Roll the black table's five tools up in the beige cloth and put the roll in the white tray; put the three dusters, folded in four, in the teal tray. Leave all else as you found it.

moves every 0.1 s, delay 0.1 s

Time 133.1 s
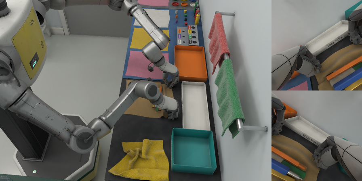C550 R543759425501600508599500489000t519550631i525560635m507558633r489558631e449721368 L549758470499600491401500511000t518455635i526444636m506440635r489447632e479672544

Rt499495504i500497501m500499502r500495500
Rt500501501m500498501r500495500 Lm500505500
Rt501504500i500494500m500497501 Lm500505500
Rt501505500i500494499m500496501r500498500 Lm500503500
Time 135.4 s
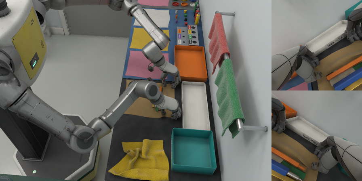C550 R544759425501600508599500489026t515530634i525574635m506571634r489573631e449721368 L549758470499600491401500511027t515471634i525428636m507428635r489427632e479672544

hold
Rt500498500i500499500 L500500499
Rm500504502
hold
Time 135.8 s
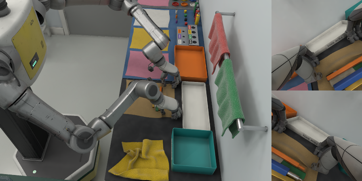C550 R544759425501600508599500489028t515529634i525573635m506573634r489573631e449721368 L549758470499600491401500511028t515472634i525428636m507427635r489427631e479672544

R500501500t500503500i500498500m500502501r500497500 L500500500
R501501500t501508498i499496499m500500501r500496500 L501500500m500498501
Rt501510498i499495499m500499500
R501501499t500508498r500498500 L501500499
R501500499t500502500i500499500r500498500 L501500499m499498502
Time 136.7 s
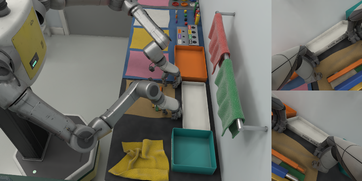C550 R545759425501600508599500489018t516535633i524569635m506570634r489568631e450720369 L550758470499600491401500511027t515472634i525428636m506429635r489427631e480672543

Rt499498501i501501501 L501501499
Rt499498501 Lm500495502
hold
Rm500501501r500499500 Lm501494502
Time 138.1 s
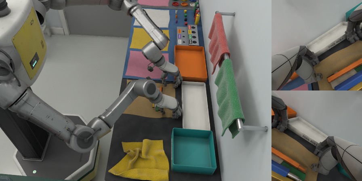C550 R544758425505600505599496489032t515526634i525575635m506575635r489576631e448721369 L550758470503600491401504511034t515474634i525425636m507422636r489425631e479672545

R498500500 L498501500
R499502499 L499502500
R499503499 L499502500
R499503500 L499503499
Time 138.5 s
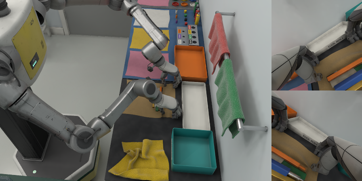C550 R544758425505600505599496489032t515526634i525575635m506575635r489576631e448721369 L549758470503600491401504511033t515474634i525425636m507424635r489425631e479673545

R499504500 L499505499
R499505500
L499506500
R500505500
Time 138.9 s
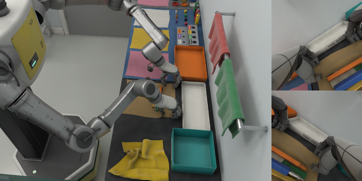C550 R543758425505600505599496489031t515527634i525575635m506575635r489576631e448721369 L549758470502600491401503511032t515473634i525425636m507424635r489425631e479673544

Rt500498501 Lt500501501
hold
hold
R500506499500500501500t500498501
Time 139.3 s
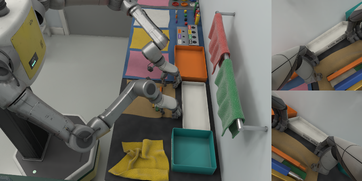C550 R544758425504600505599496489032t515527634i525575635m506575635r489576631e449721369 L549758470502600491401503511032t515473634i525425636m507424635r489425631e479673544

Rt500500501i500498500m500499501r500498500 Lt500499500i500502500m500502500r500502500
R498505500500501501500t500502500m501500500r500495500 L498506499500500500500t500496499i500503499r500505500
Rt501511497i499493498m500497499r500494500 Lt501488497i500507498m500504499r500506500
R497506500t502521494i499488497m500493498r500494500 L497505500t502479494i499511497m499506498
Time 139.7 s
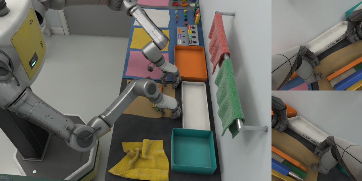C550 R543758425502600505599498488029t515529634i525573635m507574635r489572631e449721369 L549759470501600491401503511028t515471634i525428635m507426635r489429631e479673544

R497505500t503528491i498485496m499491498r500497500 L496505500t503473491i499514496m499508497
R496504500t502522493 L496504500t501480493r500502500
R495503500t500512496i499493498m500493499r500498500 L495503500t500490496i499507498m500506499r500502500
Rt499506498r500496500 Lt499494498i499506499m500504500r500504500
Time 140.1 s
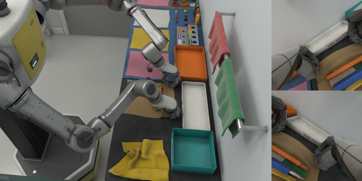C550 R543759426503600505599498488000t519551628i523562633m506567633r489568631e448722369 L549759470502600491401504511000t519449627i524438632m506434632r489430631e479673545

Rt499503499r500496500 Lt499496499i499505499r500505500
Rt498499501i500496500m500499501r500496500 Lt498498500i500505499m500502501r500506500
Rt498495503i500498501m500500502r500497500 Lt497517506i501493503m501496503r500499500
Rt498492503i501500501m500501502 Lm501495503
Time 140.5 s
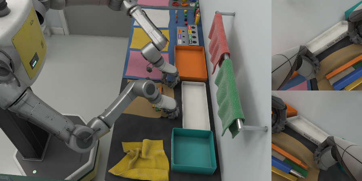C550 R542759426503600505599497488000t519549630i524561634m506564633r489563631e448722369 L548759470503600491401504511000t519452630i524438633m506436633r489433631e479673545

Rt498493503r500497500 Lt497515505m501494503
Rt498494503i501502501 Lt498509502i501495501m500494503
Rt499495502 Lt498510502m500494503
Ri500502501 Lt498511502i501496500m500493503
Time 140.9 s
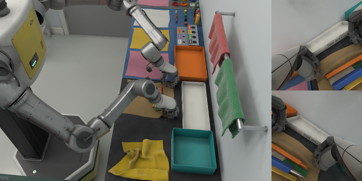C550 R542759426503600505599497488003t518544632i524562634m506564634r489561631e448722369 L548759470502600491401503511011t517461632i525433635m506435634r489431631e479673545

Rr500499500 Lt498511503i500496501
Rt499495502m500500502 Lt498512503m500492504
Rt499495502 Li500501500
Lt498512502m500493503
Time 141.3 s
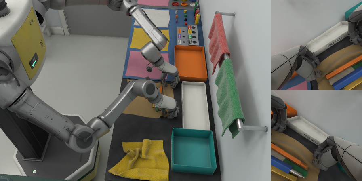C550 R542759426503600505599497488004t517543633i524562634m506564634r489560631e448722369 L548759470502600490401503511017t516464634i525429636m506433635r489431631e479673545

Rr500499500
Lt498512502m501493503
Rt499496501r499500500 Lt497515502i500497500m501489503r500497500
R500504499500500501500t498492501i501505501m500505501r500506501 L499504500501500501500t497519501i500494500m501484502r500494500
R502503499500500502500t498487501i500510501m500509501r500513500 L500503500502500502500t497520501m501484502
R502502499t498485501i500511500m500511501r500510499 L501503500502500502500t497518501m500485502
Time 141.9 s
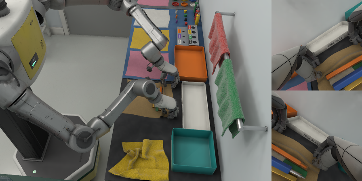C550 R543759426503600505599498488007t517541633i525564635m506564634r488562632e449721369 L548758470501600491401502511029t515472634i525427635m507426636r489427631e479673544

R502502499t497485501i500511500m500511501r500509499 L501502500501501502500
R502502499t498487501m500510501r500506500 L501502500t499506500m500493501
R502501499t498488501i500501500 L502502500t500501500m500494502
R501502499t498490501 Lt501493500m500495502
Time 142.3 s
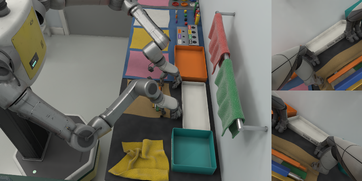C550 R544759425502600505599499488029t515530633i525576635m506574635r489573631e449721370 L549758470499600493401500512046t512486635i525426635m507421635r489425631e480672543

R501502499m501502501 L501502499t502491500m500496502
R501502499t499496501i500501501m501503501 L501502499t502489499m500497502
R500501499499499500500t500505500i500499500m501500500r500497500 L501502499501501500500t502490499m500497502
R499501500498497500500t501509499i500497500m500499500 L500501499502503499500t501492499m500498502
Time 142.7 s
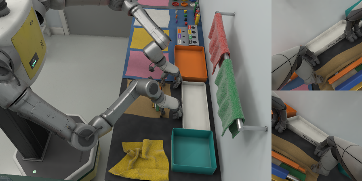C550 R545758425501600505599499488037t514523634i525576636m507578635r489575631e450720370 L550758470499600493401500512037t514477635i525426635m507422635r489425631e480672543

R499500500498495499500t501509499i500497499 L499500499503504499500t501497500
R499499500498494499500t501508499i500498500m499498500r500498500 L498499499503505498500m500497502
R498498499498495499500t499497500i500502500m500498500r500503500 L498498499503505498500t500501500m500498501
R498497499498495499500t499494501 L497498499503505498500
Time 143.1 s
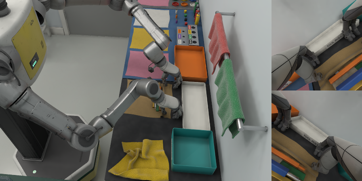C550 R545759425502600502600498495026t516532633i525573635m507576635r489572631e450719369 L550758470502600497402502518032t515472634i525426635m507423637r489425631e480671543

R498497500498496499500t499495501m500499500 L498498499502504499500m500501499
R498497501499498499500 L498498499m500503499
L499498500500501500500m500503499
hold
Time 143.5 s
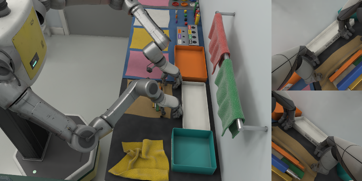C550 R545758425503600500600497499032t515527634i525575635m507575635r489575631e450719368 L550758470503600499403503522032t515473634i525426635m507423636r489425631e480670543

Lm500501499
hold
hold
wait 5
R499499499500498500500 L498498499500501500500
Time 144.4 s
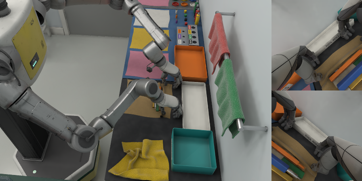C550 R544758425503600500600497499032t515527634i525575635m507575635r489575631e450719368 L550758470503600499403503523032t515473634i525426635m506425635r489425631e480670543

R499497499500497500500 L498497500500503500500
R498494498500494500500 L498495501500506500500
R497492498500490501500 L498492501501509500500
R497490497500487501500e505489484 L497490502501511501500
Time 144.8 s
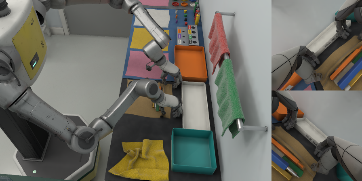C550 R544756425502600500600498509032t515527634i525575635m507575635r489575631e451718365 L549756470502600500405502531032t515473634i525426635m507425635r489425631e480668544

R497489497500486501500e506487483 L497489502500512501500
R496489496500485501500 L497489502500513501500
R496489497500485501500 L497489502500513501500
R497489498500487501500 L497489502500512501500
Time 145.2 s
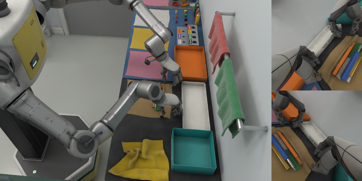C550 R543752424501600500595499530032t515527634i525575635m507575635r489575631e452713357 L549752471501600500412501548032t515473634i525425635m507425635r489425631e479665548

R497490498500489501500 L497490501500510501500
R497493498500492501500 L497493501500507501500
R498496498501495500500 L498496500499504500500
hold
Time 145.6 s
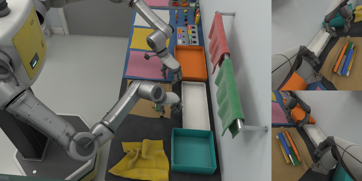C550 R542749423501600500591499542032t515527634i525575635m507575635r489575631e453710354 L548749472500600500418500557032t515473634i525425635m507425635r489425631e478665550

hold
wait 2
L498499500
L497499500
hold
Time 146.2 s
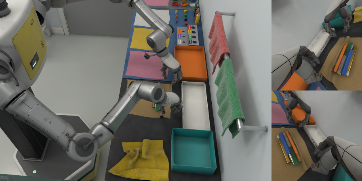C550 R542749423501600500591499542032t515527634i525575635m507575635r489575631e453710354 L548749472500600500418501557032t515473634i525425635m507425635r489425631e478665550

hold
L499499500
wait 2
Rt499496501i499505502m500496498r500499500
Rt498485502i498515503m499482486r500486493
Rt496477501i496529501m499472464r500472474
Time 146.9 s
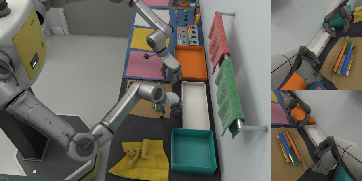C550 R542749423501600500591499542036t514522635i524581637m506568631r489572630e453710354 L548749472500600500418500557032t515473634i525425635m507425635r489425631e478665550

Rt495470498i495529498m500479458r500469452
Rt496477497i494518497m501491463r502482454
Ri496510497m501498482r501495471
Rt499494499r500502487
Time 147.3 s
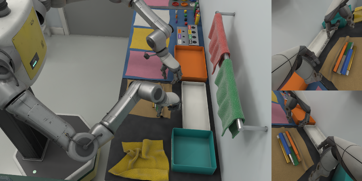C550 R542749423501600500591499542070t509492634i517609635m506547584r489542578e453710354 L548749472500600500418500557032t515473634i525425635m507425635r489425631e478665550

Ri499503499m500500496r500502493
Rr500501496
Lt499504501i499494501m500504498r500501500
Lt497515502i497482503m499518485r499514492
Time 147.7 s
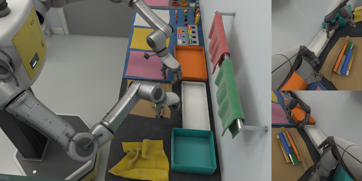C550 R542749423501600500591499542073t509490633i516612634m506547581r489543571e453710354 L548749472500600500418500557032t515474634i525424636m507426635r489425631e478665550

Lt496527501i495472501m499528464r499528474
Lt495530498i493474498m500521458r500531452
Lt497523497i494480496m501509467r500518454
Lm501501483r500503471
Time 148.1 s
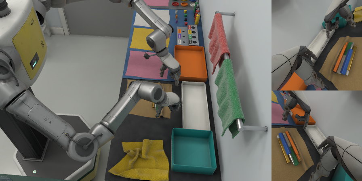C550 R542749423501600500591499542073t509490633i516612634m506547580r489543571e453710354 L548749472500600500418500557066t509505634i518393636m506453591r488459586e478665550

Lm501502492r501500489
Lm500500494r501499494
hold
hold
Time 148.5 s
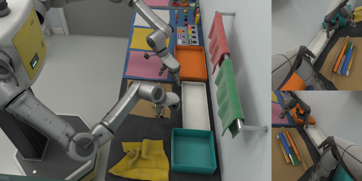C550 R542749423501600500591499542073t509490633i516612634m506547580r489543571e453710354 L548749472500600500418500557073t509510633i517388634m507453582r489457573e478665550

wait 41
R499499500500499500500t501504501i500498501 L498499499500499500500t501496500i500506501
R499499500500498500500t501508501i500495501 L498499499500496500500t501493501i499510501
R499498500500496500500t502510501i500492501 L499499499501492500500t502491501i500512501
R500498500500494500500t502511500i500490500 L499498499501488500500t502490500i500510500
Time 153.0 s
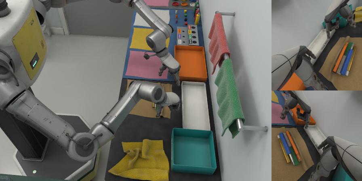C550 R542749423501600500590500544065t510496634i516608635m506547580r489543571e453709353 L548749472500600500416500554064t510505634i516396635m506453581r489457572e479664549

R500499500500493500500t502509500i500490500 L498498498500485500500t502490500i500510500
R499499500500492500500t502509500i500490500 L499498498500483500500t502490500i500510500
R499498500500491500500t502510500i500490500 L499498498500483500500t502491500i500511500
R499498500500491500500t502510500i500489500 L499498498501483500500t502490500i500511500
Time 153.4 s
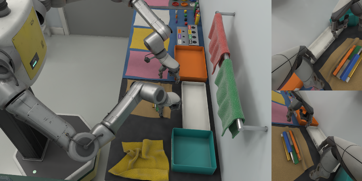C550 R542749423500600500586500552049t511506634i517597635m506547580r489543571e454707352 L548749472500600499407500537048t511494634i516407635m506453581r489457572e480663548

R500499500500492500500t502510500i500489500 L499498498501483500500t502490500i500511500
R500499500501492500500t502509500i500489500 L499498498501482499500t502490500i500511500
R499498500501491500500t502508500i500489500 L499498498501482499500t501492500i500505500
R499498500500491500500t501507500i500495500 L499498498501483500500t501493500i500504500
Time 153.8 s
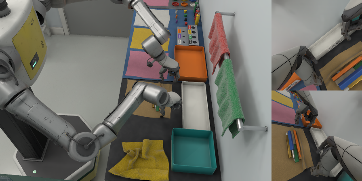C550 R543749424500600500577500564028t513520634i517582635m506547580r489543571e456704350 L548749471500600500400500509027t514480634i517422636m506453580r489457572e482663543

R499498501500491500500t501505500i500495500 L499498498500483500500t499501500i500504499m500500499r500500499
R499499501500492500500t500500499i500496499m500500499r500500499 L499499499500483500500t500497499i501509498m500500497r500500497
R500499501500492500500t500499500i500499500m500501500r499500500 L498499499501483500500t500499500i500501500m501500500r500499500
R500499500500491500500t500501500i499499500m500501500r500500501 L498499498501482500500t500499500m500500501r500500501
